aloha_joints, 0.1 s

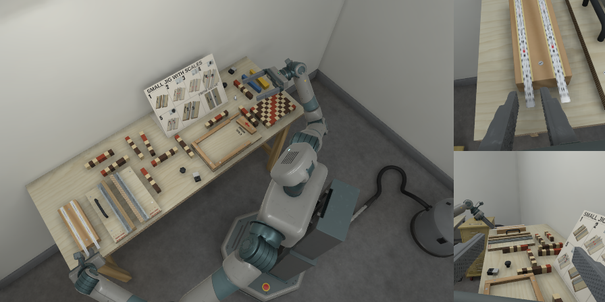R joints -10 46 59 118 -53 82 -27, 403 -456 304, 60 80 -7, 78 -60 -19, 128. L joints 35 50 -11 82 -113 75 -23, 731 516 52, 58 -27 -77, -42 -91 0, 32. Torso joints 699. Base. Camera 106 477 1472, 19 -43 -88, -90 -44 2
[0.617, 0.876, -0.189, 1.432, -1.970, 1.307, -0.407, 0.25, -0.175, 0.794, 1.030, 2.055, -0.925, 1.424, -0.465, 1.00, 0.699, 0.000, 0.000, 0.000]

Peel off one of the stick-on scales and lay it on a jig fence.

[0.618, 0.875, -0.191, 1.432, -1.971, 1.309, -0.406, 0.00, -0.175, 0.794, 1.029, 2.055, -0.925, 1.424, -0.465, 1.00, 0.699, 0.000, 0.000, 0.000]
